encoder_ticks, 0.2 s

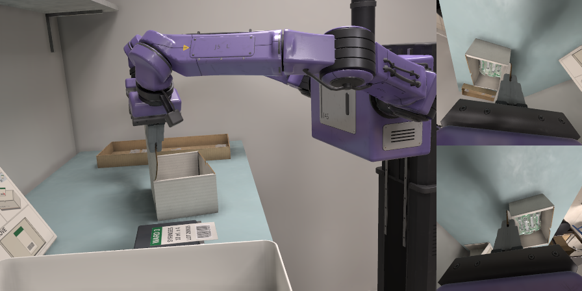R joints 117 34 66 62 -20 -101 -27, 627 -210 194, 4 30 -95, -99 13 0, 3. L joints 115 32 66 60 -12 -93 -36, 637 164 199, 5 -50 -86, 100 9 0, 3. Torso joints 692. Base. Camera 706 1081 391, -21 -95 -22, -97 23 -7
3379,2432,2795,2754,1819,899,1735,3,3356,2415,2798,2730,1907,989,1639,3,692,0,0,2048

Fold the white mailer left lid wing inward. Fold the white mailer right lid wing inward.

3429,2475,2755,2861,1773,983,1860,6,3423,2477,2749,2883,1827,1127,1755,6,692,0,0,2048
